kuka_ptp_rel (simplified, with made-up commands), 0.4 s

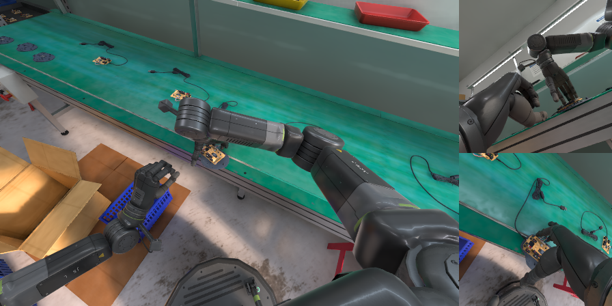R joints 70 21 -68 102 41 -114 116, 501 -79 25, -9 21 -97, 62 -75 -22, 96, tips 15 -12 123, 21 106 124, 4 154 102, -12 108 121, -28 104 102. L joints 44 44 -83 102 -118 -50 162, 459 23 45, 64 -75 -19, -15 12 -98, 8, tips 18 -13 124, 20 -34 105, 5 -38 105, -9 -33 67, -19 -33 63. Torso joints 187. Camera 146 -24 510, 55 -22 -81, -30 -95 5

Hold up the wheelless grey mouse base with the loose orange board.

R: PTP_REL {A1 2.28, A2 0.15, A3 -3.16, A4 0.88, A5 2.70, A6 0.78, A7 3.25}
L: PTP_REL {A1 0.03, A2 0.13, A3 0.10, A4 0.33, A5 0.12, A6 0.15, A7 -0.19}
L: GRIP(8.1)
SET_torso({t1 -0.9})
